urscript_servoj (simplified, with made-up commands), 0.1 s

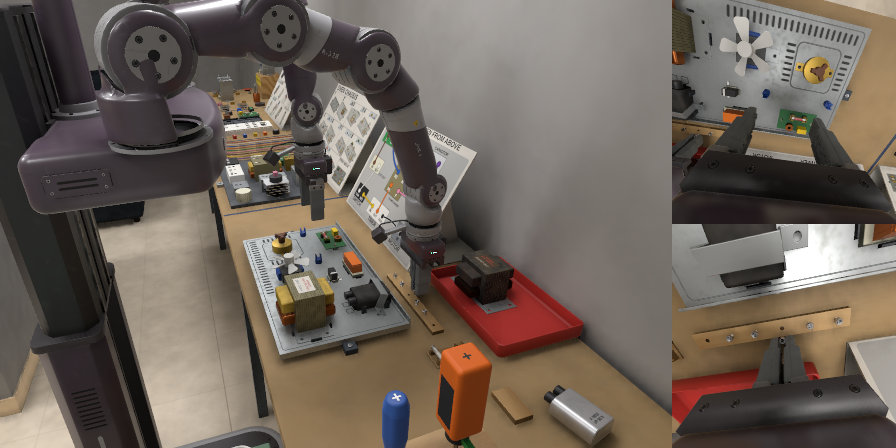R joints -11 83 14 61 0 21 10, 502 -107 5, 1 0 -100, -1 100 0, 8. L joints -16 22 71 80 2 8 15, 336 107 123, 0 0 -100, 0 100 0, 75. Torso joints 921. Base. Camera 92 -836 568, 27 85 -45, 95 -32 -3
right: servoj([-0.1850, 1.4561, 0.2434, 1.0571, -0.0048, 0.3698, 0.1819])
right: rq_move(233)
left: servoj([-0.2865, 0.3762, 1.2347, 1.3970, 0.0262, 0.1333, 0.2633])
left: rq_move(52)
set_torso([0.921])
set_base([0.000, 0.000, 0.0000])

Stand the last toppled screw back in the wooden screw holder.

right: servoj([-0.1850, 1.4587, 0.2410, 1.0535, -0.0049, 0.3764, 0.1820])
right: rq_move(237)
